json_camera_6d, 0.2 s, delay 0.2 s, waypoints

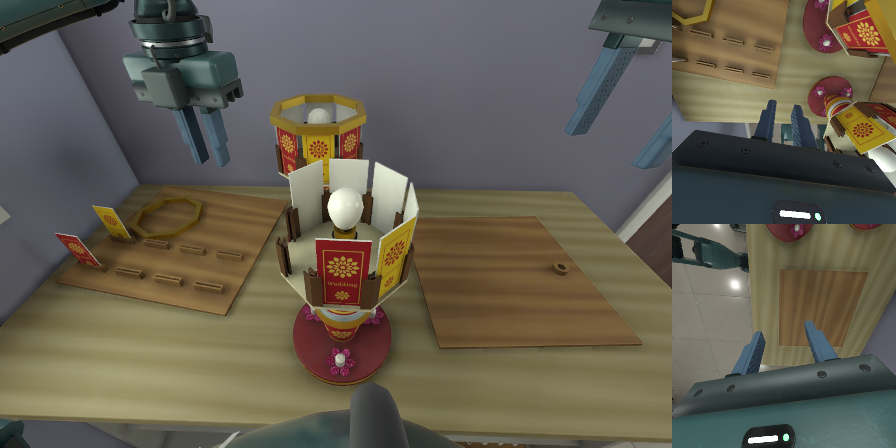R 249 -79 255, -1 75 66, -27 -64 72, 56. L -170 -95 389, 1 75 66, 97 15 -17, 22. Base. Head 6 41. Camera 481, 0 -75 -66
{"right": {"position": [0.249, -0.079, 0.255], "rotation": [-0.963, 0.176, -0.206, -0.270, -0.639, 0.720], "gripper": 0.056}, "left": {"position": [-0.170, -0.095, 0.389], "rotation": [0.226, -0.648, 0.727, 0.974, 0.145, -0.173], "gripper": 0.022}, "base": [0.000, 0.000, 0.000], "head": [0.110, 0.722]}

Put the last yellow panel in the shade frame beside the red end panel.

{"right": {"position": [0.250, -0.079, 0.255], "rotation": [-0.963, 0.176, -0.205, -0.270, -0.639, 0.720], "gripper": 0.056}, "left": {"position": [-0.276, -0.089, 0.447], "rotation": [-0.301, -0.633, 0.714, 0.954, -0.201, 0.224], "gripper": 0.022}, "base": [0.000, 0.000, -0.001], "head": [0.109, 0.722]}
